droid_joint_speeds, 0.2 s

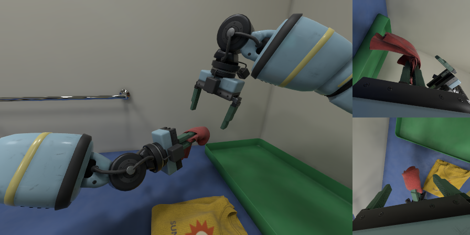R joints 156 27 -84 69 -75 100 102, 623 -162 261, 23 16 -96, -79 -54 -28, 110. L joints 153 19 -117 104 -30 -32 65, 613 -110 193, 56 -83 5, 15 15 98, 8. Torso joints 213. Base. Head -8 18. Camera 266 -13 374, 94 -13 -31, -14 -99 0

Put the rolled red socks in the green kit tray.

[0.00, 0.00, 0.00, 0.00, 0.00, 0.00, 0.00, 0.00, 0.05, -0.02, -0.05, 0.00, 0.00, -0.01, -0.50, 0.96, 0.001, 0.000, 0.000, 0.00, 0.00, 0.00]
